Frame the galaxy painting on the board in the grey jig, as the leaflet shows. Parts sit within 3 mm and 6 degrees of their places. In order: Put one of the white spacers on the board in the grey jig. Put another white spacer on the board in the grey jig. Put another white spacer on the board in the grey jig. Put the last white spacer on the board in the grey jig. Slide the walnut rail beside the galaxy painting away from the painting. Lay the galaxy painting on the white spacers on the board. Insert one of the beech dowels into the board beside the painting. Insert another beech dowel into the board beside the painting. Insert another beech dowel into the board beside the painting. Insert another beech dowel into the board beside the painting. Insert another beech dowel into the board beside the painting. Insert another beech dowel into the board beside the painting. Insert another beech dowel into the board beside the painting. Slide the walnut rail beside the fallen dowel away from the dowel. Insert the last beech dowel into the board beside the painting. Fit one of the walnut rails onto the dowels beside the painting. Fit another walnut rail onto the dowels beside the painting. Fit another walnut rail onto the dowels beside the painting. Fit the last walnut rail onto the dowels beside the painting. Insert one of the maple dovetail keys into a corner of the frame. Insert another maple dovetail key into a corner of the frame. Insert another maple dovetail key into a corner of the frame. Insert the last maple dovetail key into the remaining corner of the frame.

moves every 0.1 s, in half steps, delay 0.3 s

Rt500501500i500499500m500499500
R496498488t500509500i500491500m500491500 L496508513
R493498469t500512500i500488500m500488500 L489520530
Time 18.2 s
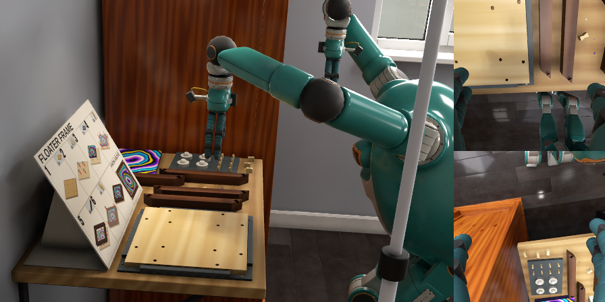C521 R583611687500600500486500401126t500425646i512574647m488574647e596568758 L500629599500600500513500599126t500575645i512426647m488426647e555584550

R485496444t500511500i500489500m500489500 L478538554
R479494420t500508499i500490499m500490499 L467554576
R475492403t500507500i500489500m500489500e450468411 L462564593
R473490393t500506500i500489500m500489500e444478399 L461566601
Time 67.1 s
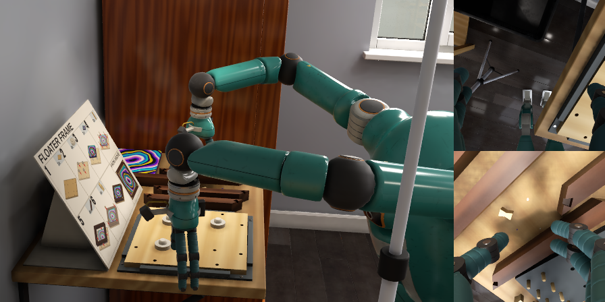C521 R488662648501600501422500562046t500468646i512532647m488531647e552599683 L486657502500600499473501596126t500575645i512426647m488426647e556598477

R474504617500498502500
R473510610500496500500e482508487
R478518591
R485526559
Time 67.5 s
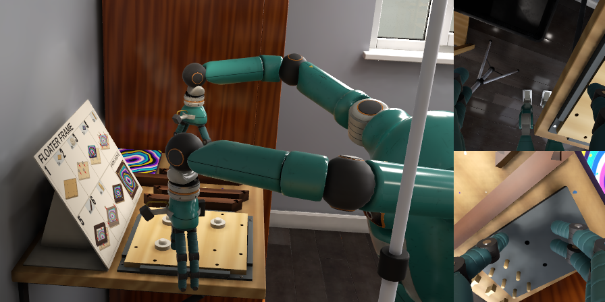C521 R482662674500600500420500560046t500468646i512532647m488531647e554600685 L486656502500600499473501596126t500575645i512426647m488426647e556598477

R493526531
R498512512502500502500
hold
hold
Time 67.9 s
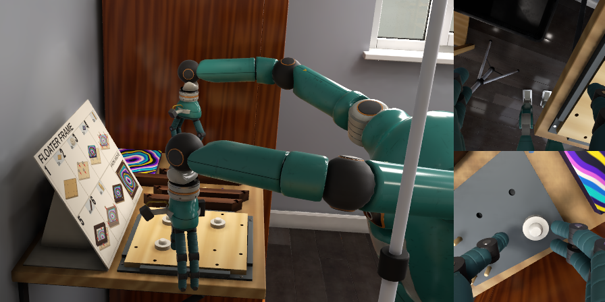C521 R477666693501600499419501559046t500468646i512532647m488531647e550603682 L486657502500600499473501596126t500575645i512426647m488426647e556598477

hold
R498514500
R500528498
R500534498
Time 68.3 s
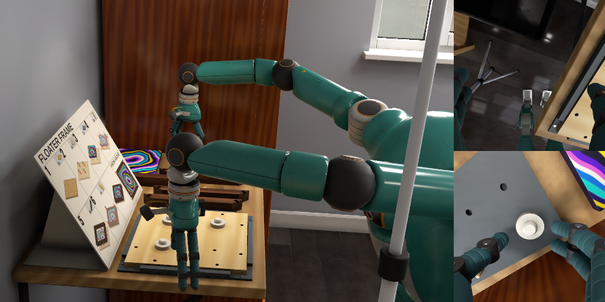C521 R477667694500600500419500559046t500468646i512532647m488531647e549603682 L486656502500600499473501596126t500575645i512426647m488426647e556598477

R500530500
R500518500
hold
hold
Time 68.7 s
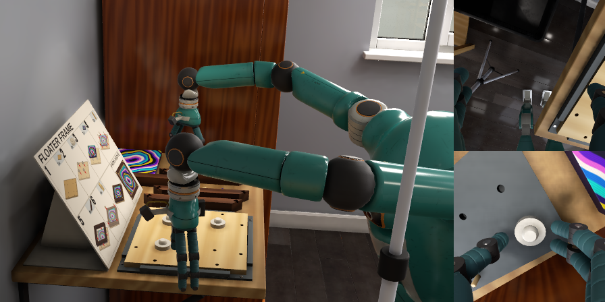C521 R477672694500600500419500559046t500468646i512532647m488531647e549605682 L486657502500600499473501596126t500575645i512426647m488426647e556598477

R500504500t500505500i500494500m500495500
R502506500
R502506500t500505500m500495500
Rt500505500i500494500m500495500
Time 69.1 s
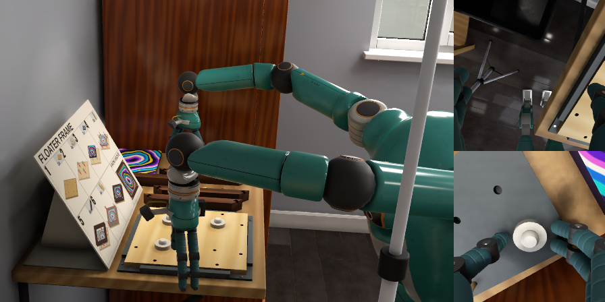C521 R477674694500600500419500559046t500468646i512532647m488531647e549605682 L486656502500600499474501596126t500575645i512426647m488426647e556598477

Rt500505500i500494500m500495500
Rt500505500i500494500m500495500
Rt500502500i500494500m500499500
Rt500502499i500498499m500498499
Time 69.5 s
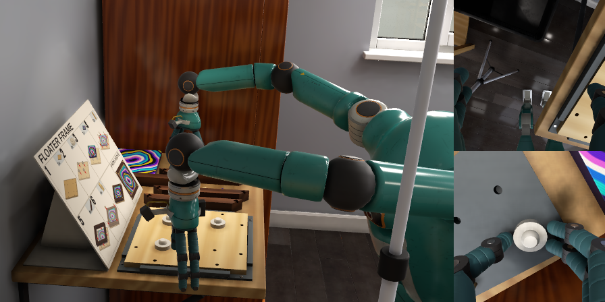C521 R477674694499600500419500559035t500474646i512527647m488525647e549605682 L486656502500600499473501596126t500575645i512426647m488426647e556598477

Rt500506498i500496499m500496499
R500504500t500510497i500493498m500493498
R500486498t500511497m500493498
R500466490i500492498m500492498
R506454461
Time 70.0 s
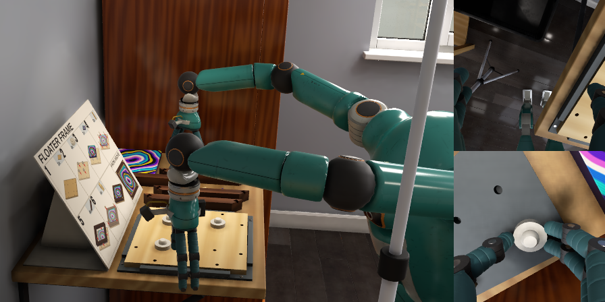C521 R477674694500600500419500559032t500475645i512524647m488524647e549605682 L486657502500600499474501596126t500575645i512426647m488426647e556598477

R513458427t500508498i500493498m500493498
R517470400t500506499i500494499m500495499
R519484386
R522494379t500507498i500495499
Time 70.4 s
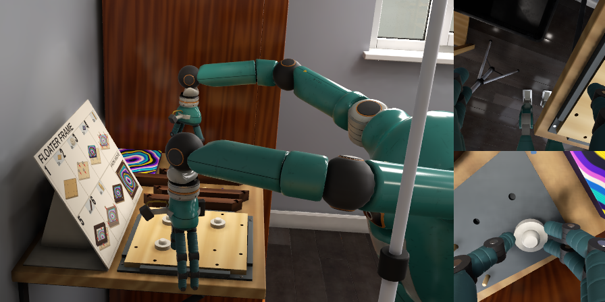C521 R478667688500600500419500559030t500476645i512524647m488523646e551603683 L486656502500600499474501596126t500575645i512426647m488426647e556598477

R521498377e493488491
R521498377
R521498377
R522502379
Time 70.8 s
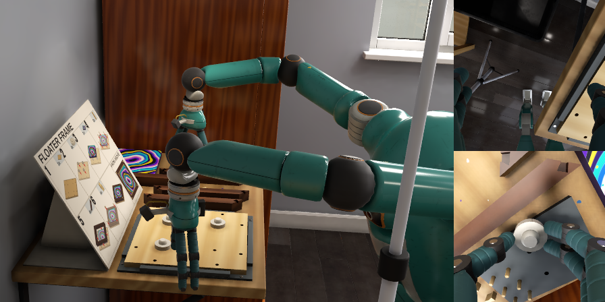C521 R482664667500600501419499559031t500475646i512524647m488523647e553600684 L486656502500600499473501596126t500575645i512426647m488426647e556598477

R519500378
R521500377
R522500379
R522500379e454500449
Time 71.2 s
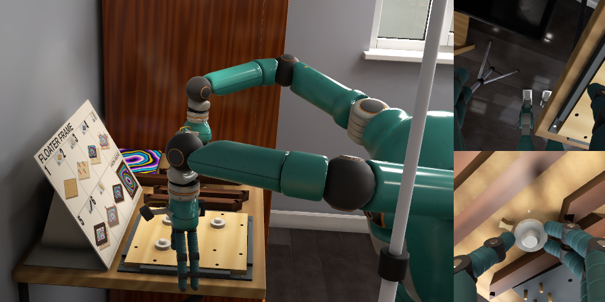C521 R486664641500600501419500559031t500476645i512524647m488523647e548599680 L486657502500600499473501596126t500575645i512426647m488426647e556598477

R521500377e450498439
R523500377e451500433
R524500379e452504428
R522498379e453506418
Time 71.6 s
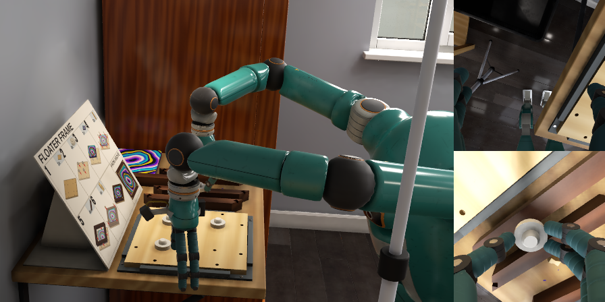C521 R492664611500600501419500559031t500476645i512524647m488523647e538600670 L486656502500600499473501596126t500575645i512426647m488426647e556598477

R522500379e458502415
R522502379
R524504379
R520506383
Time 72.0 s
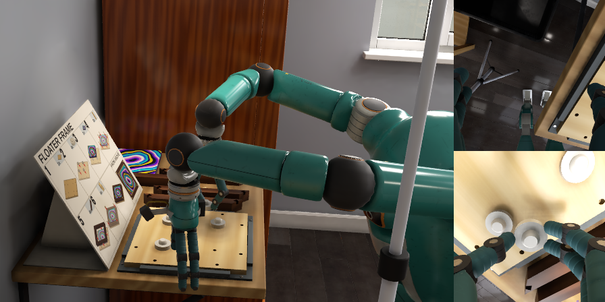C521 R496664585500600501419500559031t500476645i512524647m488523647e528601654 L486656502500600499474501596126t500575645i512426647m488426647e556598477

R520512394
R515520425
R509526454e496508458
R503520481
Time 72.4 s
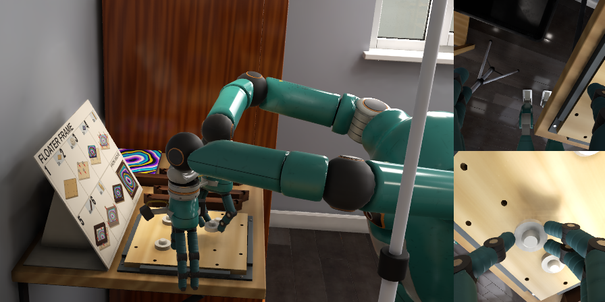C521 R501665560500600501419500559031t500476645i512524647m488523647e521602633 L486656502500600499474501596126t500575645i512426647m488426647e556598477

R501506494
hold
hold
R500502502
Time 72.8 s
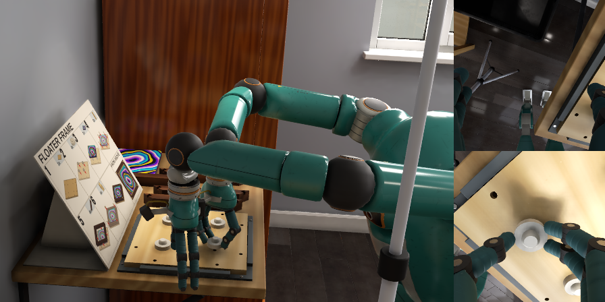C521 R503669551500600501419500559031t500476645i512524647m488523647e519604622 L486656502500600499474501596126t500575645i512426647m488426647e556598477

R500506502498500502500
R500510502
R500510502
R500510500
R500510500
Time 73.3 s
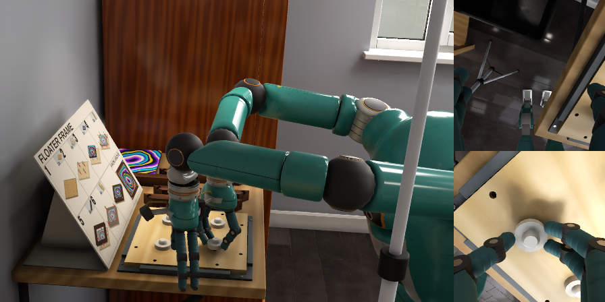C521 R503670551499600500419499559031t500476645i512524647m488523647e519605623 L486657502500600499474501596126t500575645i512426647m488426647e556598477

R500508500
R500506500
hold
hold
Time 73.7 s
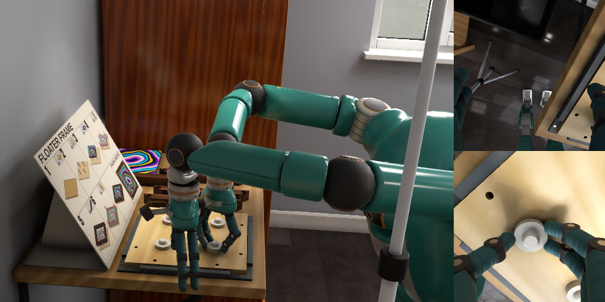C521 R503673551499600500419499559031t500476645i512524647m488523647e519606623 L486657502500600499474501596126t500575645i512426647m488426647e556598477

hold
Rt500503499i500497499m500497499
R500498500t500501500i500499500m500499500
R500494500t500499500i500502500m500502500
R500486500t500497500i500503500m500503500
R500474500t500496500i500504500m500504500
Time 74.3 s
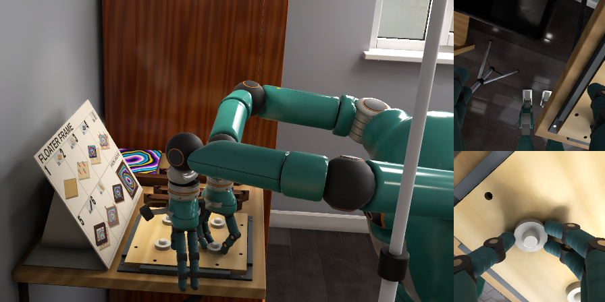C521 R503673551499600500419499559031t500475645i512524647m488524647e519606623 L486656502500600499473501596126t500575645i512426647m488426647e556598477

R500464502502498500500t500494500i500506500m500506500
R492464513502492500500i500504500
R483470531500484500500
R469478561500472500500
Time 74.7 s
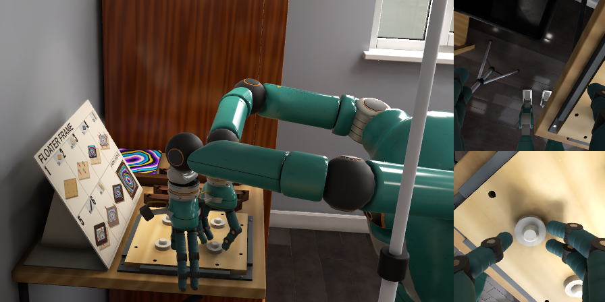C521 R503669551499600500419499559038t500472646i512527647m488527647e519605623 L486656502500600499473501596126t500575645i512426647m488426647e556598477

R459484585500458500500
R451490601500444500500e516494578
R448494605500436500500
R448498607500428500500
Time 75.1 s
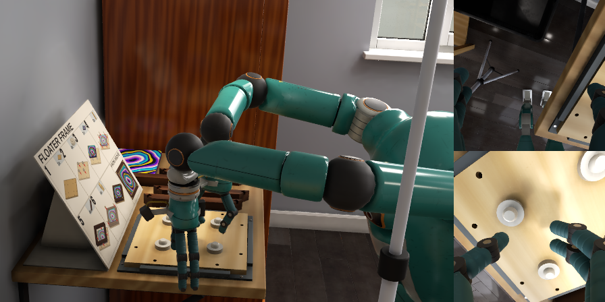C521 R499663558499600500413499549045t500468646i512531647m488531647e520602629 L486656502500600499473501596126t500575645i512426647m488426647e556598477

R448502607502422500500
R450500605502420500500
R451500601502420500500
R451500601500420500500e521498541
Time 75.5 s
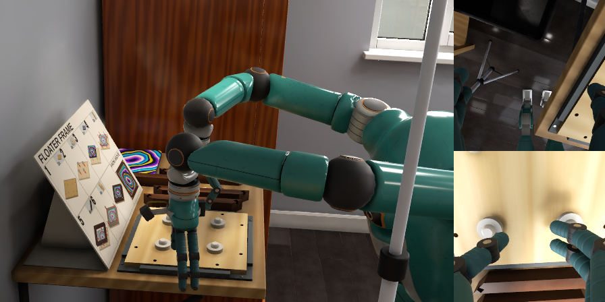C521 R487662583499600499400499497045t500468646i512531647m488531647e524602646 L486657502500600499473501596126t500575645i512426647m488426647e556598477

R451500601500420500500
R449500603502420500500
R449502603502420500500
R448502607500424502500
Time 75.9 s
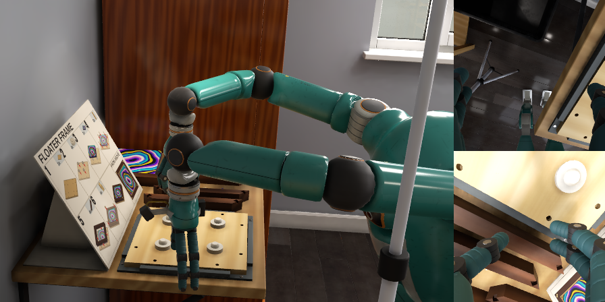C521 R478662603500600499414500448045t500468646i512531647m488531647e528604656 L486657502500600499473501596126t500575645i512426647m488426647e556598477

R448504607500430502500
R451508603502440500500
R456512592502450500500e490510485
R468520566502464502500e490508487
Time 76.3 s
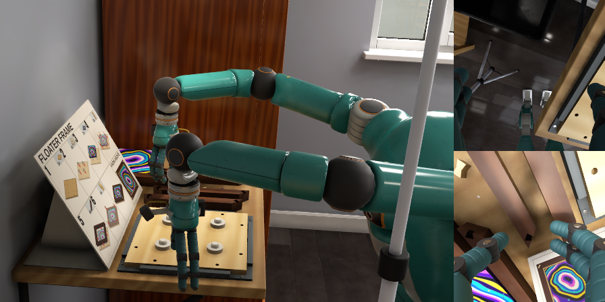C521 R465662628500600499462499408045t500468646i512531647m488531647e531606661 L486656502500600499474501596126t500575645i512426647m488426647e556598477

R480524542502478502500
R491520518
R497506505
hold
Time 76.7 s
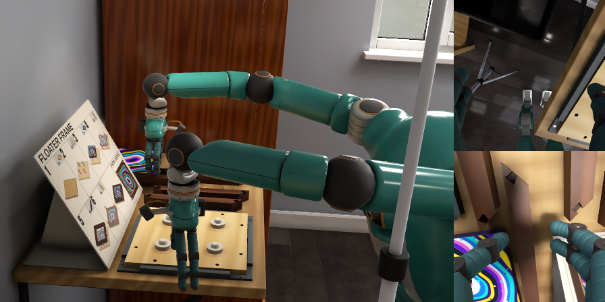C521 R457665646501600500493500400045t500468646i512531647m488531647e529608660 L486657502500600499473501596126t500575645i512426647m488426647e556598477

hold
R500512500
R500526500
R500532500
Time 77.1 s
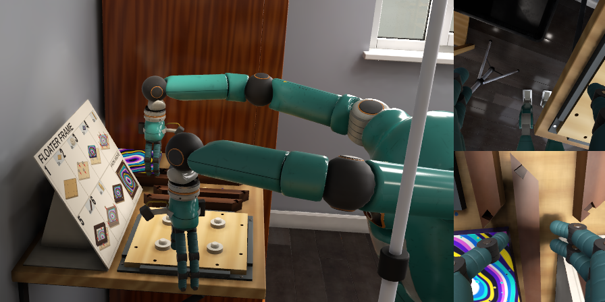C521 R456667647500600500496500400045t500468646i512531647m488531647e529609659 L486656502500600499474501596126t500575645i512426647m488426647e556598477

R500528500
R500516500
hold
hold
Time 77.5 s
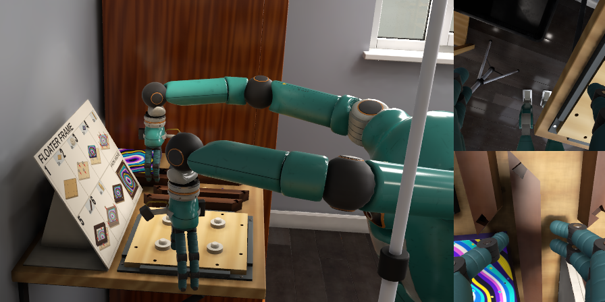C521 R456672647500600500495500400045t500468646i512531647m488531647e529611659 L486657502500600499473501596126t500575645i512426647m488426647e556598477

Rt500505500i500495500m500495500
Ri500494500
Rt500505500m500495500
Rt500505500i500494500m500495500
Rt500505500i500494500m500495500
